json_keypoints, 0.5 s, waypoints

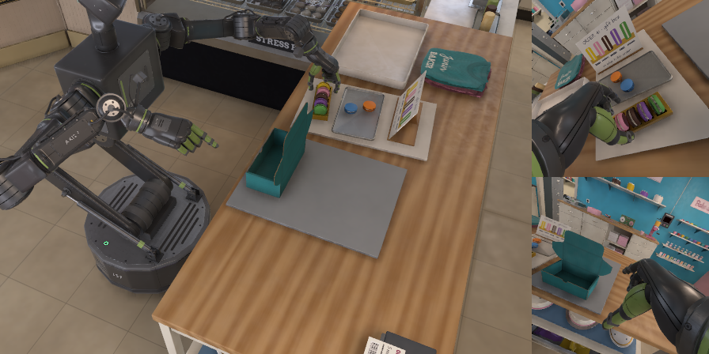R 425 -225 230, 33 34 -88, 94 0 35, 72, tips 15 -12 123, 15 106 124, 6 43 74, -10 40 66, -21 39 60. L 602 314 72, 2 -9 -100, -98 -22 0, 44, tips 15 -6 124, 15 -87 125, 6 -43 74, -10 -40 66, -21 -39 59. Base. Camera 923 -988 1114, -25 62 -75, 92 38 1
{"right": {"points": [385.4, -265.8, 335.4, 382.2, -225.0, 213.7, 468.1, -225.2, 245.9], "thumb": [15.1, -12.3, 123.0], "index": [15.4, 105.5, 123.8], "middle": [6.0, 43.4, 74.3], "ring": [-9.8, 39.9, 66.3], "little": [-21.5, 39.0, 59.8]}, "left": {"points": [599.1, 324.8, 191.2, 570.6, 307.1, 71.7, 632.7, 321.2, 71.7], "thumb": [15.0, -6.4, 124.5], "index": [14.6, -87.1, 125.4], "middle": [6.5, -43.2, 74.2], "ring": [-9.8, -40.4, 65.8], "little": [-21.1, -39.1, 59.4]}, "base": [0.0, 0.0, 0.000]}

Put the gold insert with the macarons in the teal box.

{"right": {"points": [385.4, -266.1, 335.3, 382.5, -225.2, 213.6, 468.0, -225.4, 245.8], "thumb": [14.9, -12.0, 123.1], "index": [15.6, 105.6, 124.2], "middle": [6.0, 43.4, 74.2], "ring": [-9.8, 40.0, 66.1], "little": [-21.3, 39.0, 59.8]}, "left": {"points": [604.0, 305.4, 191.5, 573.2, 297.9, 71.5, 635.3, 312.0, 71.5], "thumb": [15.1, -5.8, 124.5], "index": [14.5, -87.2, 125.4], "middle": [6.5, -43.2, 73.7], "ring": [-9.8, -40.5, 65.8], "little": [-20.9, -39.0, 59.5]}, "base": [-0.1, -0.2, 0.000]}
